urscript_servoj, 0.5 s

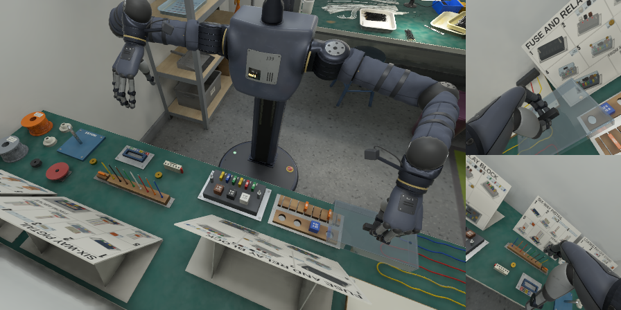R joints 112 72 -74 124 -93 93 -128, 439 -288 326, 0 0 -100, 100 0 0, 96, tips 15 -12 123, 21 106 124, 4 106 125, -13 107 122, -28 104 102. L joints 75 79 -65 99 76 -65 21, 549 452 177, 0 0 -100, -100 0 0, 8, tips 16 -35 124, 24 -59 125, 7 -59 125, -10 -41 56, -22 -41 51. Torso joints 632. Base. Camera 905 204 796, -57 -24 -79, -37 93 -2
servoj([1.9477, 1.2609, -1.2974, 2.1724, -1.6293, 1.6302, -2.2427]) # right
rq_move(0) # right
set_thumb([0.015, -0.012, 0.123]) # right
set_index([0.021, 0.106, 0.124]) # right
set_middle([0.004, 0.106, 0.125]) # right
set_ring([-0.013, 0.107, 0.122]) # right
set_little([-0.028, 0.104, 0.102]) # right
servoj([1.3034, 1.3860, -1.1416, 1.7257, 1.3299, -1.1303, 0.3603]) # left
rq_move(233) # left
set_thumb([0.016, -0.035, 0.124]) # left
set_index([0.024, -0.059, 0.125]) # left
set_middle([0.007, -0.059, 0.125]) # left
set_ring([-0.010, -0.041, 0.056]) # left
set_little([-0.022, -0.041, 0.051]) # left
set_torso([0.632])
set_base([0.000, 0.000, 0.0000])

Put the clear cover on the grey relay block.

servoj([1.9504, 1.2598, -1.2955, 2.1696, -1.6266, 1.6328, -2.2441]) # right
servoj([1.3894, 1.2647, -1.2239, 1.9824, 1.1675, -1.2591, 0.7398]) # left
rq_move(255) # left
set_thumb([0.018, -0.061, 0.113]) # left
set_index([0.021, -0.045, 0.120]) # left
set_middle([0.005, -0.046, 0.119]) # left
set_ring([-0.010, -0.042, 0.056]) # left
set_little([-0.021, -0.042, 0.051]) # left
set_torso([0.631])
set_base([0.000, 0.000, 0.0003])
